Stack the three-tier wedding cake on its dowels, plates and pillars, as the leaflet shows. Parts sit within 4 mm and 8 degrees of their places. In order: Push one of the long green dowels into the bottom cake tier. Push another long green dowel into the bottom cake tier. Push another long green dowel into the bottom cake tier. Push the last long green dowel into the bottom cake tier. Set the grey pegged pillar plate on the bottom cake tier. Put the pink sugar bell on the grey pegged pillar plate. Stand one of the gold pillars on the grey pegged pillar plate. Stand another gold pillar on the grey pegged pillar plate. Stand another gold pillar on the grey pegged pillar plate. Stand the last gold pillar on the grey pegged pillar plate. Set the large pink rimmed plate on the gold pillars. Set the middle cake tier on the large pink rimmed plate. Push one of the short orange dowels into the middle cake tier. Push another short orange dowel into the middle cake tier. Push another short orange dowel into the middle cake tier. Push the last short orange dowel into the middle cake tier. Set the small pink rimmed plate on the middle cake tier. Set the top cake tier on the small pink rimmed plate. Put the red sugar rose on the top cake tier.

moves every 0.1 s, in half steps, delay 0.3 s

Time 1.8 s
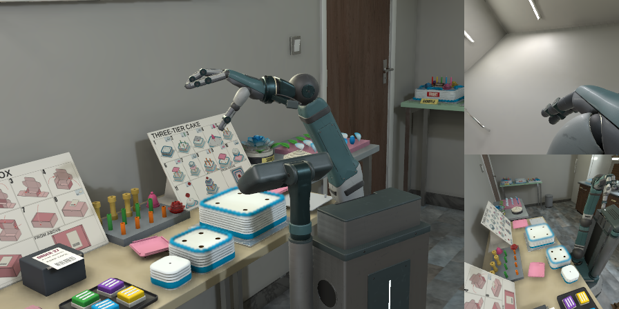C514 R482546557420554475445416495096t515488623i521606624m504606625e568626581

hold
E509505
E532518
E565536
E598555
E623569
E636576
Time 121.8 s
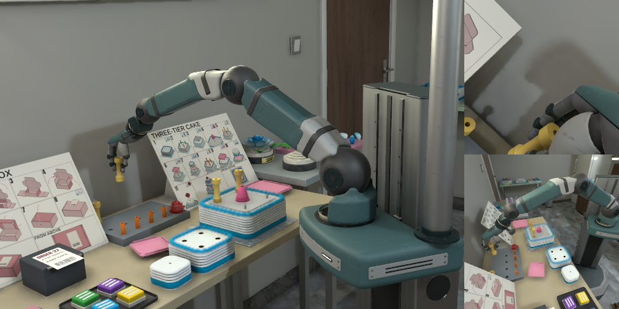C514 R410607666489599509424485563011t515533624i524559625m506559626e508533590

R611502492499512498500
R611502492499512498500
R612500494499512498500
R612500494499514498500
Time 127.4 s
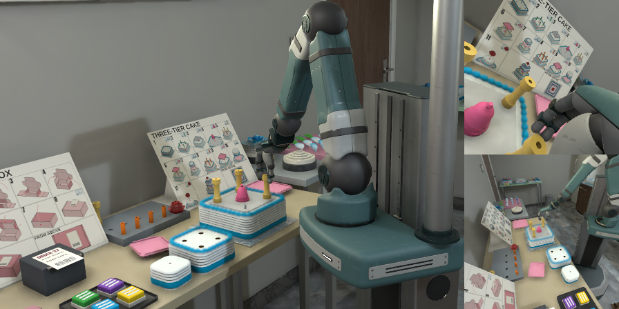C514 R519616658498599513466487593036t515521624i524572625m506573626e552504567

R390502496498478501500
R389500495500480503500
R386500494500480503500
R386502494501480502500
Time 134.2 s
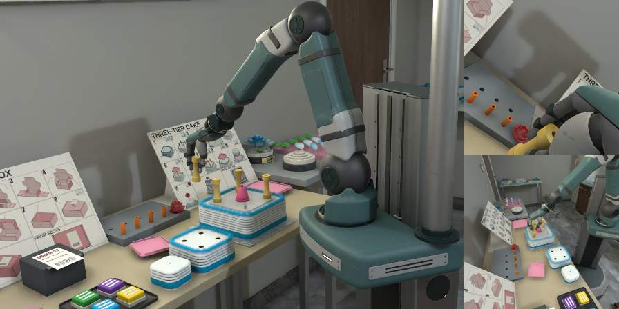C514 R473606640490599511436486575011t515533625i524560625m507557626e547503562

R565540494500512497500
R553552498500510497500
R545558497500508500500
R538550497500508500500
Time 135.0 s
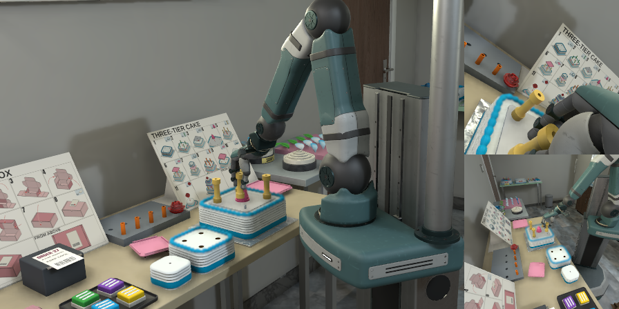C514 R500619636493599512449486585011t515533625i524560625m507557626e551502560

hold
hold
R501502502
R504506502
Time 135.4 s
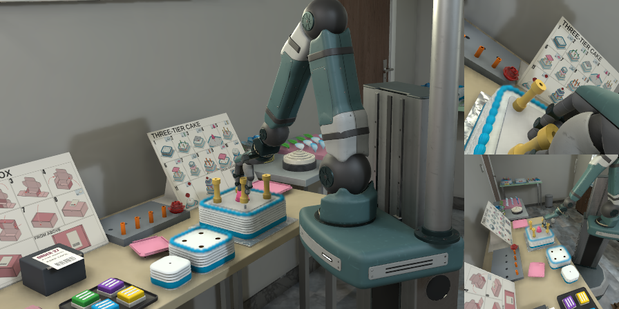C514 R502622636493599512450486586011t515533625i524560625m507557626e550503562

R503510500500500500500
R501512502
R500512500
R500512500499500498500
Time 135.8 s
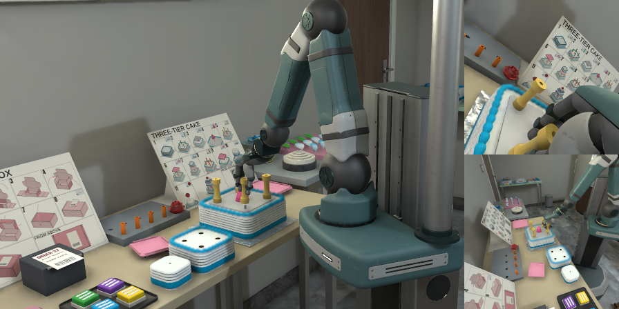C514 R503623636493599512450486586011t515533625i524560625m507557626e550503563

R498514504494498495500
R496512505491498492500
R497508502494498495500
hold
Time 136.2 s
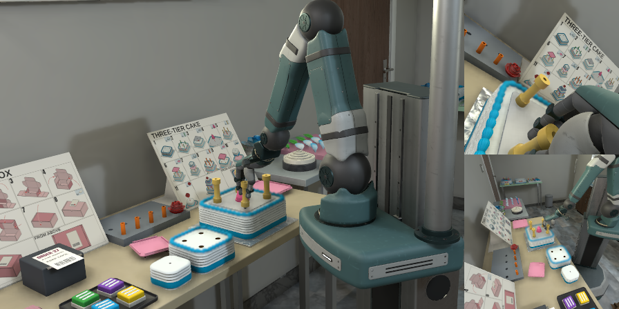C514 R503625636493599512450486586011t515533625i524560625m507557626e548504565

hold
Rt499504499i500499500m500498499
Rt500501500m500499500
Rt500499500i500501500m500501500
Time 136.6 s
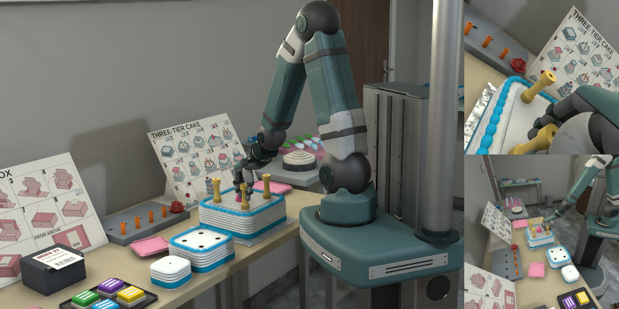C514 R502627637497600508449492585011t515533625i524560625m507557626e547504567

Rt500497500i500503500m500503500
Rt500495500i500506500m500505500
Rt500487499i500514500m500517499
Rt500490499i500510500m500513499
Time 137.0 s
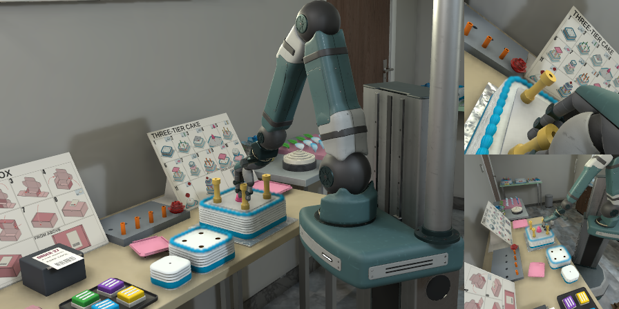C514 R502627637497600508449492585012t515532625i524560626m507558626e547504567

hold
Rt500499500m500502500
hold
hold
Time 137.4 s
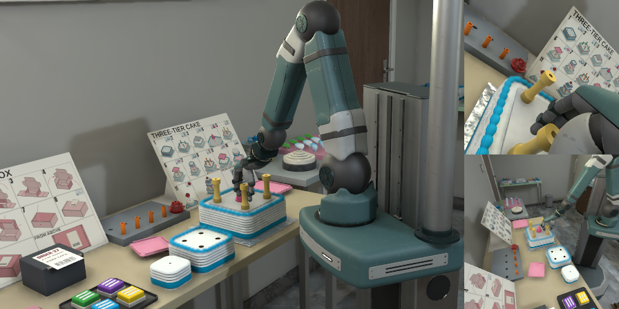C514 R502627637497600508449492585034t515523625i524571626m507571625e547504567

Rm500499500
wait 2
R500476500
R500452500
R502436499
R500432500
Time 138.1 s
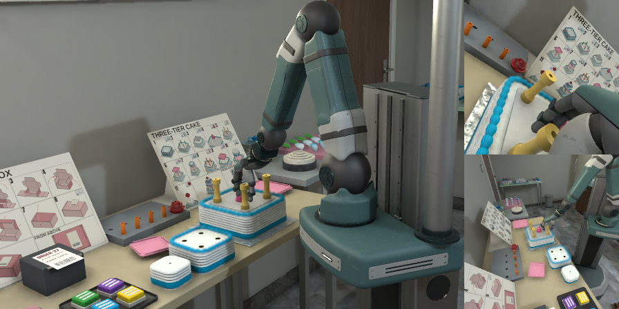C514 R502627637497600507449492586036t515521625i524572626m507572625e547504567

R498440501
R500456500
R500476500
hold
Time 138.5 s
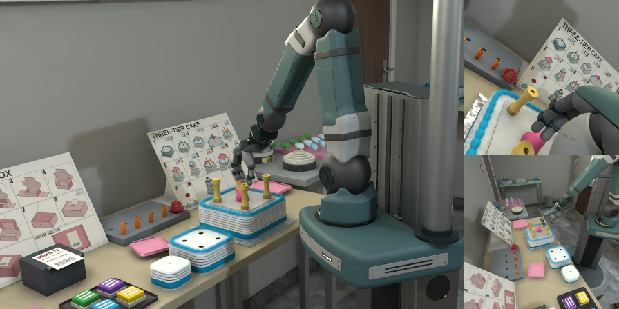C514 R502611637497600508449492585036t515521625i524572626m507572625e555501554

hold
hold
B498500501
B493500502
B485500502
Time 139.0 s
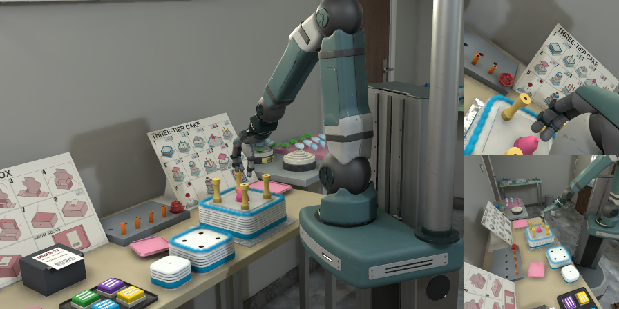C514 R502608637497600508449492585036t515521625i524572626m507572625e556501552

B476500501
B468500499
B461501498
B455501500
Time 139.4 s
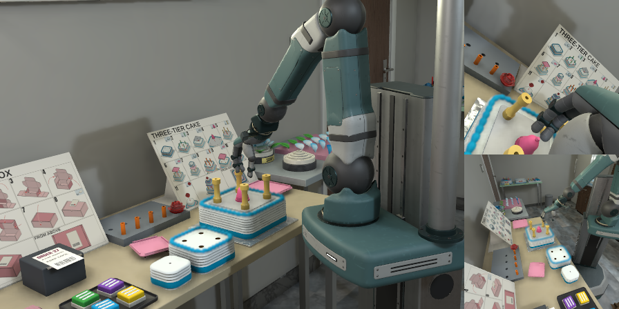C514 R504608636497600508447492584036t515521625i524572626m507572625e562501553

B448501504
B443501507
B439501508
B436501511
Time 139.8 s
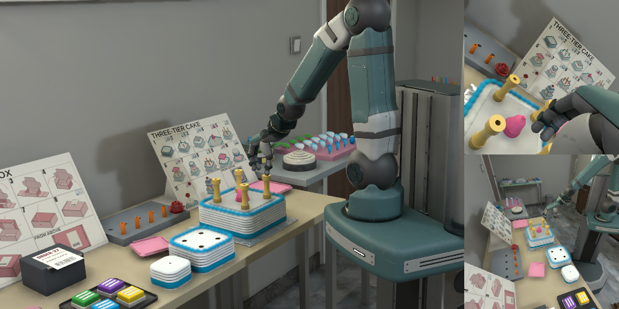C514 R517608640497600507445492583036t515521625i524572626m507572625e575501557

B432501513
B431501515
B430501517
B431501518
